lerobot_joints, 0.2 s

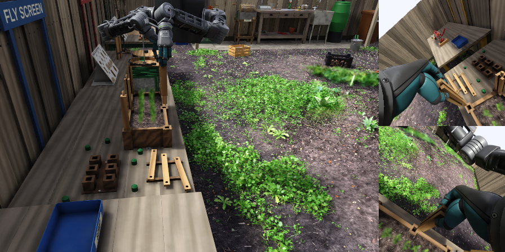R joints 77 25 -68 89 105 -81 -52, 486 18 1112, 4 1 -100, -40 92 0, 22, tips 16 27 124, 23 64 125, 7 64 125, -10 43 55. L joints 82 13 -62 63 38 -91 58, 724 103 1163, 0 0 -100, -94 -34 0, 22, tips 15 -27 124, 24 -63 126, 7 -64 125, -10 -43 56. Torso joints 405. Base. Camera 1869 479 1481, -86 -19 -47, -22 98 2
{"right_j1.pos": 76.8, "right_j2.pos": 24.6, "right_j3.pos": -68.3, "right_j4.pos": 89.5, "right_j5.pos": 104.9, "right_j6.pos": -80.8, "right_j7.pos": -51.8, "right_grip.pos": 23, "right_thumb_x.pos": 15.9, "right_thumb_y.pos": 26.7, "right_thumb_z.pos": 124.4, "right_index_x.pos": 23.2, "right_index_y.pos": 64.1, "right_index_z.pos": 125.1, "right_middle_x.pos": 7.2, "right_middle_y.pos": 63.7, "right_middle_z.pos": 124.9, "right_ring_x.pos": -10.2, "right_ring_y.pos": 43.3, "right_ring_z.pos": 55.2, "left_j1.pos": 82.2, "left_j2.pos": 13.4, "left_j3.pos": -61.8, "left_j4.pos": 63.3, "left_j5.pos": 37.5, "left_j6.pos": -91.1, "left_j7.pos": 58.2, "left_grip.pos": 23, "left_thumb_x.pos": 15.3, "left_thumb_y.pos": -26.9, "left_thumb_z.pos": 123.8, "left_index_x.pos": 23.8, "left_index_y.pos": -63.5, "left_index_z.pos": 125.8, "left_middle_x.pos": 6.6, "left_middle_y.pos": -63.7, "left_middle_z.pos": 124.9, "left_ring_x.pos": -9.9, "left_ring_y.pos": -43.1, "left_ring_z.pos": 55.7, "t1.pos": 405.5, "forward.pos": 0.0, "left.pos": 0.0, "turn_left.pos": 0.0}

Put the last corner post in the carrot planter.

{"right_j1.pos": 73.3, "right_j2.pos": 24.5, "right_j3.pos": -69.8, "right_j4.pos": 89.7, "right_j5.pos": 102.4, "right_j6.pos": -78.4, "right_j7.pos": -53.9, "right_grip.pos": 8, "right_thumb_x.pos": 19.6, "right_thumb_y.pos": 54.8, "right_thumb_z.pos": 114.4, "right_index_x.pos": 21.6, "right_index_y.pos": 52.0, "right_index_z.pos": 121.1, "right_middle_x.pos": 5.4, "right_middle_y.pos": 49.4, "right_middle_z.pos": 119.1, "right_ring_x.pos": -10.2, "right_ring_y.pos": 43.3, "right_ring_z.pos": 55.2, "left_j1.pos": 77.6, "left_j2.pos": 14.9, "left_j3.pos": -62.6, "left_j4.pos": 65.1, "left_j5.pos": 35.4, "left_j6.pos": -88.0, "left_j7.pos": 59.8, "left_grip.pos": 7, "left_thumb_x.pos": 18.3, "left_thumb_y.pos": -53.8, "left_thumb_z.pos": 114.3, "left_index_x.pos": 21.6, "left_index_y.pos": -48.0, "left_index_z.pos": 120.4, "left_middle_x.pos": 5.3, "left_middle_y.pos": -53.0, "left_middle_z.pos": 119.8, "left_ring_x.pos": -9.9, "left_ring_y.pos": -43.2, "left_ring_z.pos": 55.7, "t1.pos": 405.5, "forward.pos": 0.2, "left.pos": 0.1, "turn_left.pos": 0.0}
